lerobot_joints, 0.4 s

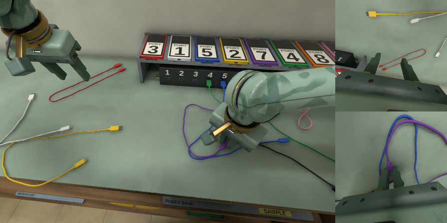R joints 114 35 -108 128 111 -96 163, 422 -137 834, 10 -8 -99, 66 75 1, 11. L joints 115 63 -84 120 126 -113 94, 503 282 971, 26 0 -97, 0 100 0, 55. Torso joints 204. Base. Head 6 52. Camera 203 7 1229, 62 6 -78, 10 -100 0
{"right_j1.pos": 114.0, "right_j2.pos": 35.1, "right_j3.pos": -108.5, "right_j4.pos": 127.6, "right_j5.pos": 111.4, "right_j6.pos": -95.6, "right_j7.pos": 162.7, "right_grip.pos": 10, "left_j1.pos": 115.0, "left_j2.pos": 62.9, "left_j3.pos": -84.2, "left_j4.pos": 119.6, "left_j5.pos": 126.0, "left_j6.pos": -113.0, "left_j7.pos": 93.8, "left_grip.pos": 50, "t1.pos": 203.5, "forward.pos": 0.0, "left.pos": 0.0, "turn_left.pos": 0.0, "pan.pos": 5.6, "tilt.pos": 51.6}

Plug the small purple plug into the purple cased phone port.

{"right_j1.pos": 113.3, "right_j2.pos": 35.2, "right_j3.pos": -108.5, "right_j4.pos": 127.5, "right_j5.pos": 110.9, "right_j6.pos": -95.0, "right_j7.pos": 162.4, "right_grip.pos": 19, "left_j1.pos": 115.1, "left_j2.pos": 62.9, "left_j3.pos": -84.1, "left_j4.pos": 119.6, "left_j5.pos": 126.1, "left_j6.pos": -113.1, "left_j7.pos": 93.8, "left_grip.pos": 50, "t1.pos": 203.2, "forward.pos": 0.1, "left.pos": 0.0, "turn_left.pos": 0.0, "pan.pos": 5.8, "tilt.pos": 51.6}
